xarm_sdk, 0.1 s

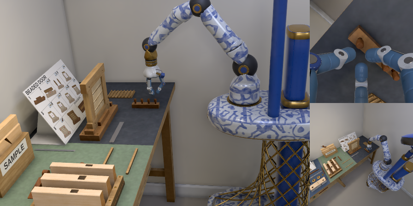R 510 -91 90, -1 0 -100, 97 26 -1, 14, tips 0 -17 145, 13 7 144, -12 7 143. Base. Camera 121 1714 908, 19 -88 -43, -98 -17 -8
arm.set_servo_cartesian([509.7, -91.2, 90.0, -179.4, -0.2, 105.0])
arm.set_gripper_position(85)
arm.move_thumb(0.0, -17.1, 144.6)
arm.move_index(12.6, 7.5, 143.7)
arm.move_middle(-11.6, 6.8, 143.3)
base.move(0.0, 0.0, 0.0)

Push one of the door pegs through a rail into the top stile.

arm.set_servo_cartesian([508.8, -91.3, 70.8, -179.5, -0.2, 105.0])
arm.set_gripper_position(131)
arm.move_thumb(0.0, -20.2, 146.6)
arm.move_index(17.6, 10.5, 146.8)
arm.move_middle(-17.6, 9.8, 146.3)
base.move(-0.1, 0.0, 0.0)
